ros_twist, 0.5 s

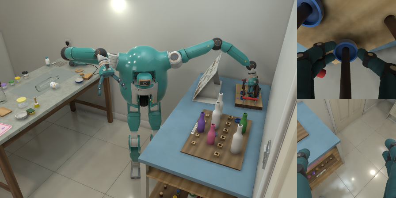R 532 -201 348, 72 27 -64, 35 -94 0, 126, tips 0 -75 146, 12 74 147, -12 74 147. L 209 827 65, 33 17 -93, -47 88 -1, 36, tips 0 27 145, 12 -26 147, -12 -27 147. Base. Camera 1798 -74 1037, -86 5 -51, 7 100 -1

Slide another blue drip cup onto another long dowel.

right_twist: {linear: {x: 0.000, y: 0.000, z: 0.000}, angular: {x: 0.00, y: 0.00, z: 0.00}}
right_gripper: {position: 0.126}
right_thumb: {thumb_x: 0.000, thumb_y: 0.000, thumb_z: 0.000}
right_index: {index_x: 0.000, index_y: 0.000, index_z: 0.000}
right_middle: {middle_x: 0.000, middle_y: 0.000, middle_z: 0.000}
left_twist: {linear: {x: 0.000, y: 0.001, z: -0.016}, angular: {x: 0.00, y: -0.01, z: 0.00}}
left_gripper: {position: 0.021}
left_thumb: {thumb_x: 0.000, thumb_y: 0.003, thumb_z: 0.001}
left_index: {index_x: 0.000, index_y: -0.003, index_z: 0.001}
left_middle: {middle_x: 0.000, middle_y: 0.000, middle_z: 0.000}
cmd_vel: {linear: {x: 0.000, y: 0.000}, angular: {z: 0.000}}
